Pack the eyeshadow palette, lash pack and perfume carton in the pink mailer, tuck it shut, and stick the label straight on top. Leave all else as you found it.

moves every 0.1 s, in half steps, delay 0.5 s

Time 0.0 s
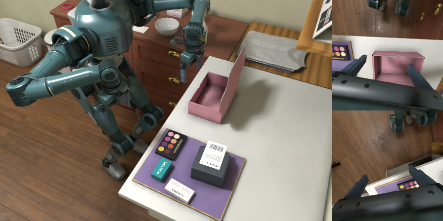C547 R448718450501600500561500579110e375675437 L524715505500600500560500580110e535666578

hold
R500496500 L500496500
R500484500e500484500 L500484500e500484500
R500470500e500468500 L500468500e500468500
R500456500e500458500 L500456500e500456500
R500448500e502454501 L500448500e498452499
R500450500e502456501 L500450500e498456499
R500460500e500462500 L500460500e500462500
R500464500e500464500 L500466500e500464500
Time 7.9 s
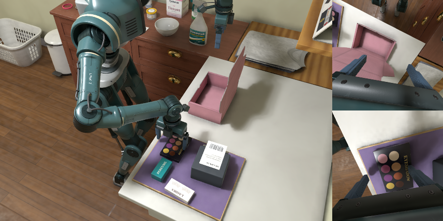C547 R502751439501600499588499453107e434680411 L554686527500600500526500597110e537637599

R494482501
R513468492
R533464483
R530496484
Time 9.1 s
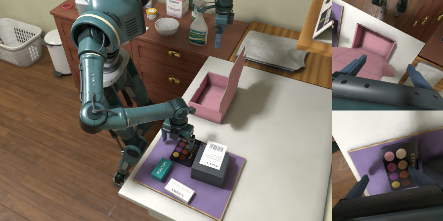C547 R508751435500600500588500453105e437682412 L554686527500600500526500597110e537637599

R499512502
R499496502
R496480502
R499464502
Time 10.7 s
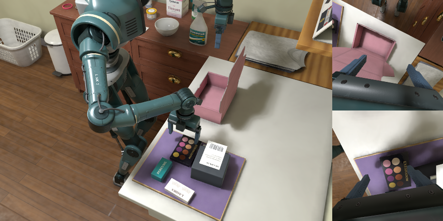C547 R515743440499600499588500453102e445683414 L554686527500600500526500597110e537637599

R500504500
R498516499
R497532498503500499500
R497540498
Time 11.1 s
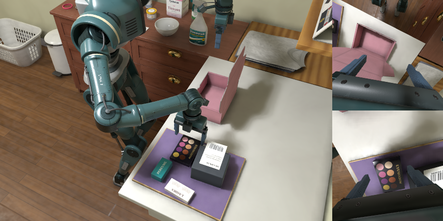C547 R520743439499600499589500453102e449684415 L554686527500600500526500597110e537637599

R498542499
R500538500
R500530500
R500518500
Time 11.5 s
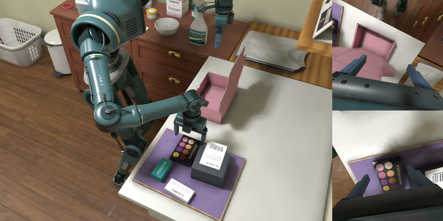C547 R519745439500600500588500453102e448685415 L554686527500600500526500597110e537637599

hold
hold
hold
hold
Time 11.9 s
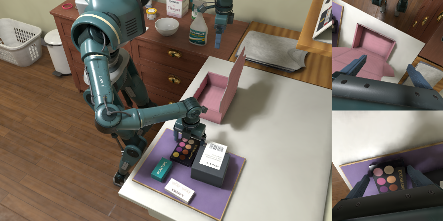C547 R519753438500600501588501453102e448687416 L554686527500600500526500597110e537637599

R500500500500500500478 L500500500500500500460
L500500500500500500460
L500500500500500500460
L500500500500500500460
L500500500500500500460
L500500500500500500460
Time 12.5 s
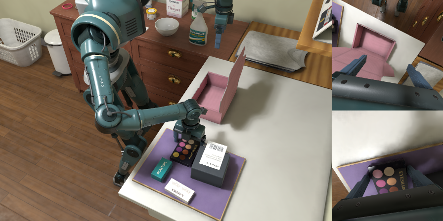C547 R519755438500600500588500453102e448688417 L554686527500600500526500597110e537637599

R500502500500500500495 L500500500500500500460
L500500500500500500462
hold
hold
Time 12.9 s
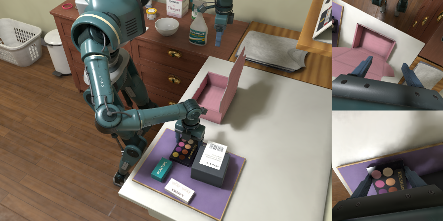C547 R519755438500600500588500453085e448688417 L554686527500600500526500597075e537637600

hold
hold
R500486500 L503502502499494502500
R500462500 L509506508497484508500
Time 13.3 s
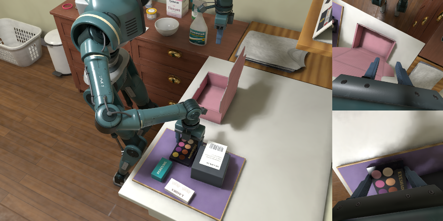C547 R519755438500600500588500453085e448688417 L554686527500600500526500597039e537637600

R503430499 L513510516494474513500
R502408501 L517512521492466516500
R499404512500494500500 L519512522492460519500
R494412530499486502500 L519512522492460519500
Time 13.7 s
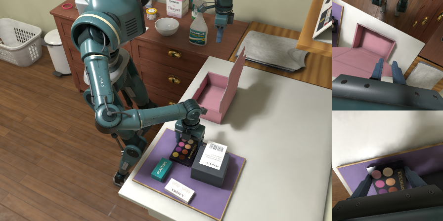C547 R519755438500600500588500453085e448688417 L554686527500600500526500597024e537637600

R491438561499472502500 L520512521492460519500
R486470597500456500500 L522512522491460518500
R490494616500446500500 L522512522491460518500
R505500621502440501500 L524512521492460519500
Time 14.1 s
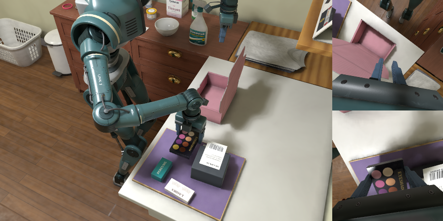C547 R519739439500600500589500454085e448684415 L557688530491599494505506600024e537640603

R524500619502438501500 L526512519491460521500
R536500615500436500500 L529512517492460519500e496510521
R545500612500434500500 L532512517492460519500
R552500609503434499500 L535510512491460518500
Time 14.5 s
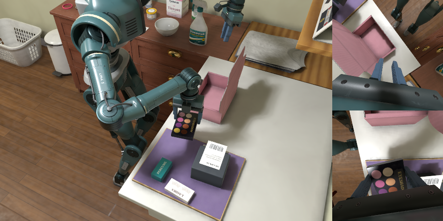C547 R517729454500600500597500477085e451682415 L561691535481597484474511596024e537644609

R556498607503434499500 L541512511491460518500
R559498607501434498500 L550512507492460519500
R560500605501436498500 L559512501492462519500
R559500599501438498500 L569510493492464516500
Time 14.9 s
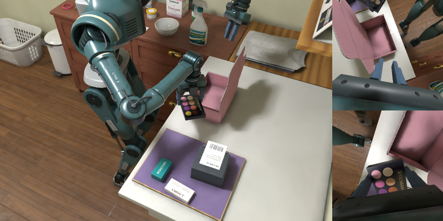C547 R522729479500600500597500523085e468687424 L567693539474592472446510583024e537648614

R550500587501444498500 L566510491493468514500
R538498566501458498500 L553508492495476511500
R524498540501474498500 L532504495497486505500
R509500516 L514500497499494502500
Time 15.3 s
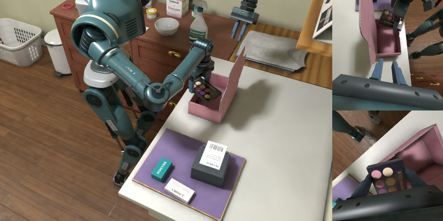C547 R534729502499600500575500566085e487687441 L577696541472586458423506563024e537652615

hold
hold
hold
R514520490500502500500
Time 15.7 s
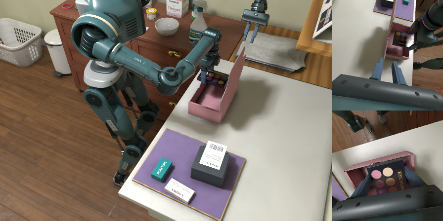C547 R544729519500600500546500589085e499683458 L589698540473581448411500546024e539655606

R524542482498504499500
R520566484
R509578494
R502584497500500500500
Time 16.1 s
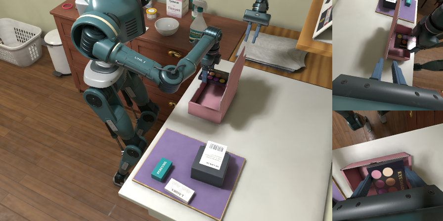C547 R545729519500600500544500590085e500683460 L590697539474581447410500544024e539655604

R502582497
R504568498
R503550499
R501526498
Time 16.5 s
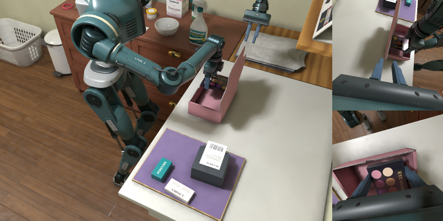C547 R548739517500600500546500589085e499685460 L590697539474581447410500544024e539655604

hold
hold
hold
R500502500500500500512
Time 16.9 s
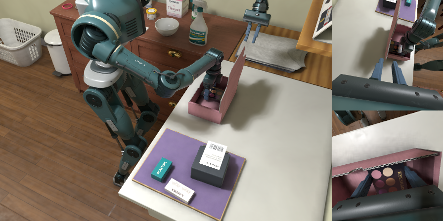C547 R549755516500600500546500589085e497691463 L590697539474581447410500544024e539655604

hold
hold
hold
R500486500
R500460500e502490494
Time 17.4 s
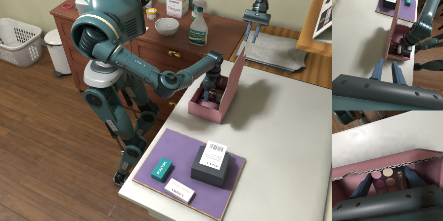C547 R549757516500600500546500589085e496693463 L590697540474581447410500544024e539655604

R502430501
R502412501
R496410488500510500500
R487418465500526500500
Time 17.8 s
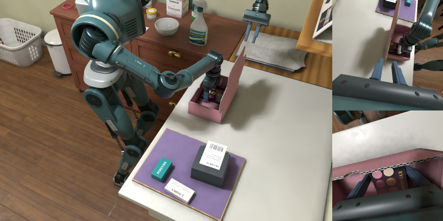C547 R549757516500600500546500589097e496693463 L590697540474581447410500544024e539655604

R476442436500548500500
R466472410499566502500
R461492397499578502500e443516419
R458498393500580500500e435518421
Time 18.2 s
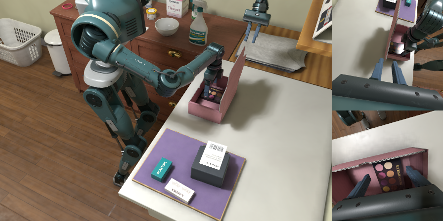C547 R549744516500600500546500589097e498688461 L590697540474581447410500544024e539655604

R458500393500580500500e432514426
R458500393499582502500
R460500394499582502500
R463498393500580500500
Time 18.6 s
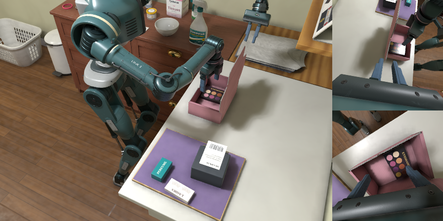C547 R545732504500600500571500570097e494685449 L590697540474581447410500544024e539655604

R464498392500580500500
R465498390499582502500
R465498390499580502500
R467498391498580499500
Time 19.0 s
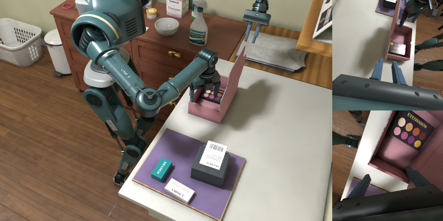C547 R536731481500600500598500518097e479687433 L590697540474581447410500544024e539655604

R467498391498580499500
R468498390499580502500
R469498388499580502500
R471498389500580500500
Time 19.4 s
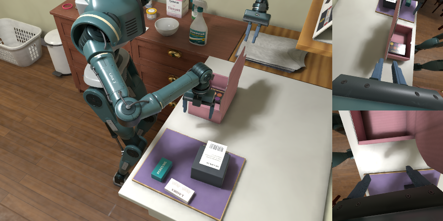C547 R527731455500600500588500452097e459685419 L590697540474581447410500544024e539655604

R469498388498580499500
R470496386498580499500
R471498389499580502500
R472498390499578502500
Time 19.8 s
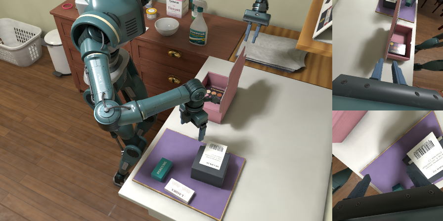C547 R520730435500600500552500415097e448681414 L590697540474581447410500544024e539655604

R474498406498568499500
R480498426498552499500
R488498453497534501500
R496500481
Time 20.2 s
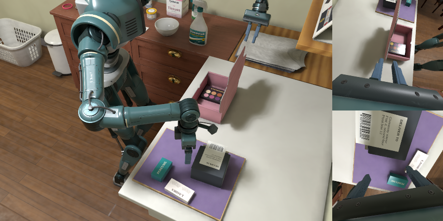C547 R514730411500600500496500400097e438677411 L590697540474581447410500544024e539655604

hold
hold
hold
R501522498500500500475
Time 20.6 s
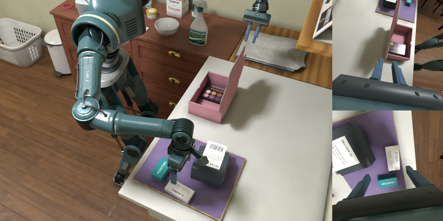C547 R508729389500600500446500416097e436674410 L590697540474581447410500544024e539655604

R502546494
R501570491500498500500
R502578489
R500574493500498500500
R501560496
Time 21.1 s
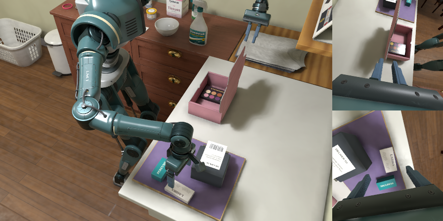C547 R508729388500600500443499418097e436674410 L590697540474581447410500544024e539655604

R501548498
R500540500
R500524500
hold
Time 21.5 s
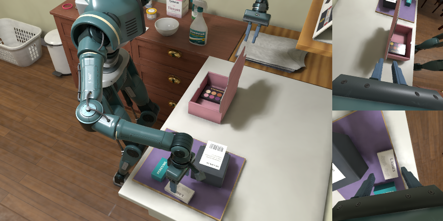C547 R508742387500600500444500417072e438679411 L590697540474581447410500544024e539655604

hold
hold
R500500500500500500474
hold
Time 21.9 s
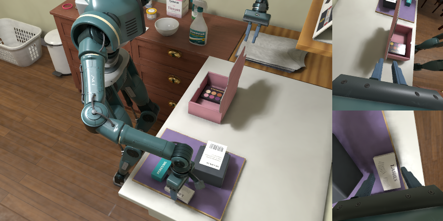C547 R508753386500600500444500417072e440683413 L590697540474581447410500544024e539655604

hold
hold
hold
hold
R500484500
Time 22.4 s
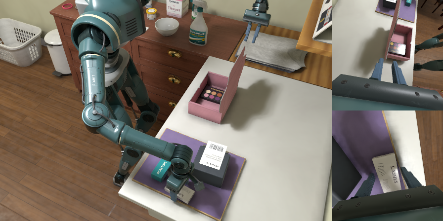C547 R508754386500600500444500417069e440683413 L590697540474581447410500544024e539655604

R500458500
R500428500
R500406500
R503402514501490498500
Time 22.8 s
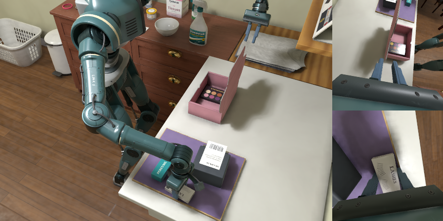C547 R508754386500600500444500417049e440683413 L590697540474581447410500544024e539655604

R508416539503474499500
R511444570502452501500
R515474599502434501500
R517496615500424500500
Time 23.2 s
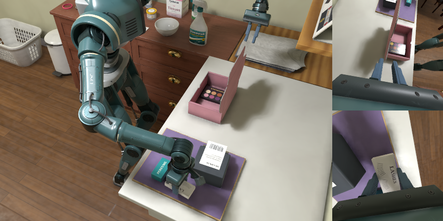C547 R508744386500600499444499417049e438680412 L590697540474581447410500544024e539655604

R518502620502420501500
R518502620502420501500
R520500621502420501500
R519500619502420501500
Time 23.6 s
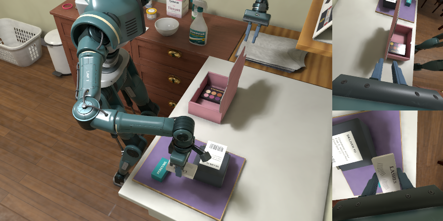C547 R511728400500600500473500404049e436674410 L590697540474581447410500544024e539655604

R521500620503420499500
R523500616503420499500
R529500615500420500500
R533500613500420500500
